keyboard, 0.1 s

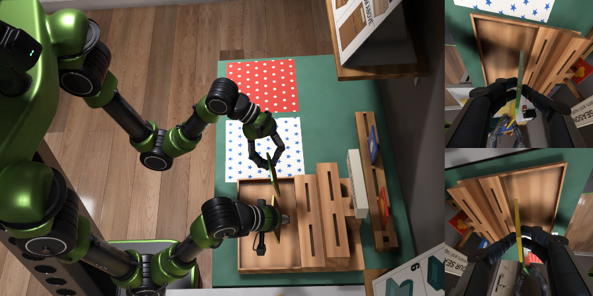R 16 1229 650, 21 89 41, -98 19 10, 1, tips 0 -9 145, 12 9 146, -12 9 147. L 18 1228 831, 20 89 -42, 98 -19 8, 1, tips 0 9 145, 12 -9 146, -12 -9 146. Base. Camera 1433, -7 81 58, 100 9 0

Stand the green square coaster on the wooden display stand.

R> d5 x1 L> d6 x1
